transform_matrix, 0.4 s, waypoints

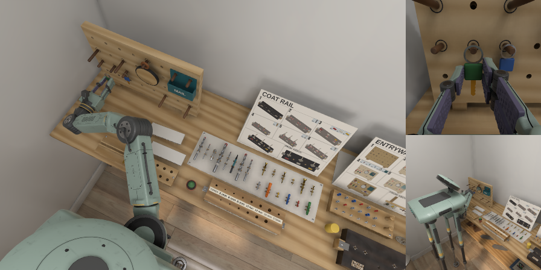R 722 522 152, 100 1 1, 1 -100 0, 27. Base. Camera 278 -110 1100, 39 11 -92, 43 -90 7
matrix: -0.006 0.012 1.000 0.722 -0.001 -1.000 0.012 0.522 1.000 -0.001 0.006 0.152; gripper: 0.027
base: 0.000 0.000 0.000

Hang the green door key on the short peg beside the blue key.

matrix: -0.005 0.021 1.000 0.735 -0.001 -1.000 0.021 0.522 1.000 -0.001 0.005 0.151; gripper: 0.022
